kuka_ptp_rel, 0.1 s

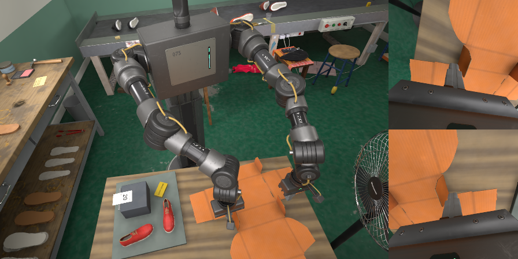R joints 84 -1 -117 47 -62 15 -29, 632 -78 73, 2 7 -100, -12 -99 -7, 0. L joints 81 4 -111 32 -69 16 -63, 662 177 72, -1 -6 -100, -11 -99 6, 0. Torso joints 809. Base. Camera 929 -266 919, -67 20 -72, 36 93 -8

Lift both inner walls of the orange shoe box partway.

R: PTP_REL {A1 0.46, A2 3.98, A3 1.03, A4 7.08, A5 -0.57, A6 -3.61, A7 2.11}
L: PTP_REL {A1 0.22, A2 4.54, A3 1.66, A4 6.76, A5 -0.32, A6 -3.63, A7 1.47}
L: GRIP(0.1)
